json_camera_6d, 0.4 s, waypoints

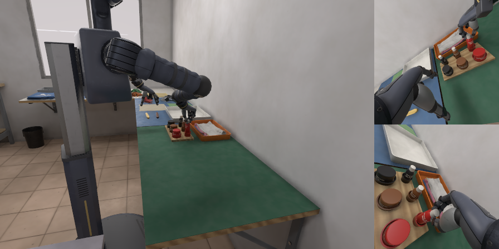R 8 -20 1293, 8 93 37, 57 -34 75, 11, tips 15 34 124, 24 63 125, 6 57 125, -10 43 56, -22 42 51. L -264 -145 1383, -3 94 33, -90 12 -41, 96, tips 15 11 123, 24 -101 126, 6 -104 126, -10 -40 66, -21 -39 59. Base. Camera 522, 3 -95 -33
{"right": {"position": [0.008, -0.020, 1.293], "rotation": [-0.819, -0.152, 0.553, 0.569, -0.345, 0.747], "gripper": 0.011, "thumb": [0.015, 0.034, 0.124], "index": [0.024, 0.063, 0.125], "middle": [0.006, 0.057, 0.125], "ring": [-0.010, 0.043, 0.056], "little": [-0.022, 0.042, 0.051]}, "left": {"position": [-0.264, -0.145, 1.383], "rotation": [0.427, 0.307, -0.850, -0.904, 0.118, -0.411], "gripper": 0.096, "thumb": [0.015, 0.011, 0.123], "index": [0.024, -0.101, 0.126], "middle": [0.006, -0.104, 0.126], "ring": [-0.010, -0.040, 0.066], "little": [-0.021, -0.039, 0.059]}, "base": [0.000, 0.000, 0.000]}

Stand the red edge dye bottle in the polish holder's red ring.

{"right": {"position": [0.007, -0.006, 1.297], "rotation": [-0.819, -0.152, 0.553, 0.568, -0.345, 0.747], "gripper": 0.000, "thumb": [0.017, 0.051, 0.117], "index": [0.021, 0.049, 0.120], "middle": [0.006, 0.053, 0.123], "ring": [-0.010, 0.043, 0.055], "little": [-0.022, 0.042, 0.051]}, "left": {"position": [-0.264, -0.146, 1.382], "rotation": [0.427, 0.307, -0.850, -0.904, 0.118, -0.411], "gripper": 0.096, "thumb": [0.015, 0.011, 0.123], "index": [0.024, -0.104, 0.125], "middle": [0.006, -0.104, 0.126], "ring": [-0.010, -0.040, 0.066], "little": [-0.022, -0.039, 0.059]}, "base": [0.000, 0.000, 0.000]}
